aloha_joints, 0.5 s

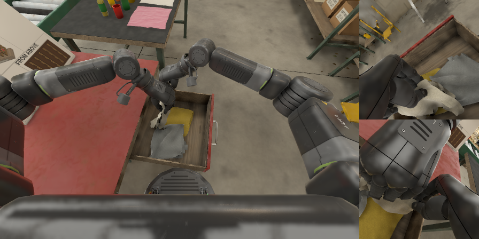R joints 73 22 -74 87 84 -58 -23, 489 46 836, 0 5 -100, 15 99 5, 0, tips 20 48 123, 23 60 128, 8 51 126, -13 47 122, -28 49 110. L joints 79 41 -84 109 96 -61 -37, 394 62 835, 1 5 -100, 15 99 5, 0, tips 16 -35 124, 22 -50 126, 3 -49 127, -12 -47 122, -28 -49 109. Torso joints 241. Base. Head 0 57. Camera 105 1 1309, 46 0 -89, 0 -100 0
[1.372, 0.715, -1.468, 1.895, 1.681, -1.063, -0.645, 0.00, 0.016, -0.035, 0.124, 0.022, -0.050, 0.126, 0.003, -0.049, 0.127, -0.012, -0.047, 0.122, -0.028, -0.049, 0.109, 1.269, 0.379, -1.298, 1.523, 1.460, -1.014, -0.403, 0.00, 0.020, 0.048, 0.123, 0.023, 0.060, 0.128, 0.008, 0.051, 0.126, -0.013, 0.047, 0.122, -0.028, 0.049, 0.110, 0.241, 0.000, 0.000, 0.000, 0.001, 1.002]

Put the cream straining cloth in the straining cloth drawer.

[1.368, 0.684, -1.479, 1.886, 1.656, -1.057, -0.618, 0.00, 0.021, -0.078, 0.099, 0.018, -0.023, 0.111, 0.006, -0.034, 0.118, -0.012, -0.047, 0.122, -0.027, -0.049, 0.109, 1.250, 0.407, -1.292, 1.539, 1.466, -1.004, -0.423, 0.00, 0.022, 0.086, 0.097, 0.018, 0.025, 0.111, 0.005, 0.038, 0.118, -0.013, 0.047, 0.122, -0.028, 0.049, 0.110, 0.241, 0.000, 0.000, 0.000, 0.004, 1.001]
